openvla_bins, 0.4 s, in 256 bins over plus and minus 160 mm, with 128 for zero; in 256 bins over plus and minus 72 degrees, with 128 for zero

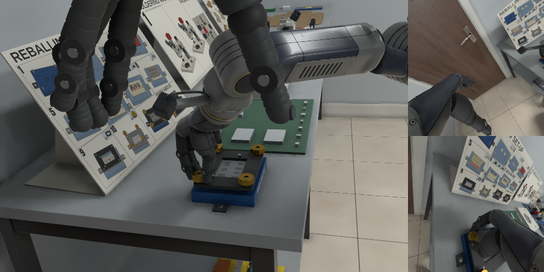R -7 63 695, 10 90 42, -54 -31 79, 14, tips 12 31 124, 25 60 125, 9 60 124, -11 43 56, -22 42 51. L -12 -21 262, 10 91 41, 95 3 -30, 96, tips 15 12 123, 21 -106 124, 4 -106 125, -13 -107 122, -28 -104 102. Base. Camera 390, -9 -91 -41

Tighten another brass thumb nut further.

128 128 128 128 128 128 47 120 95 143 133 147 135 130 144 135 128 128 128 128 128 128 128 128 128 128 128 128 255 128 128 128 128 128 128 128 128 128 128 128 128 128 128 128 128 128 128
